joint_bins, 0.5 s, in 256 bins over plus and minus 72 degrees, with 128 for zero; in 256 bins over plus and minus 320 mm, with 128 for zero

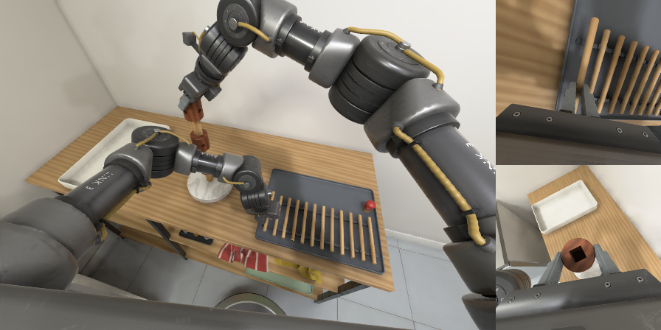R joints 98 -11 -77 60 -64 -4 97, 607 212 419, 28 58 -76, 90 -44 0, 57. L joints 71 4 -107 92 -56 -28 162, 451 -39 46, 17 -24 -95, -19 -96 21, 11. Torso joints 856. Base. Camera 126 6 728, 64 6 -77, 9 -100 0

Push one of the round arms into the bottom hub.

128 129 128 129 128 128 128 109 116 184 132 168 168 126 108 0 128 128 128 128
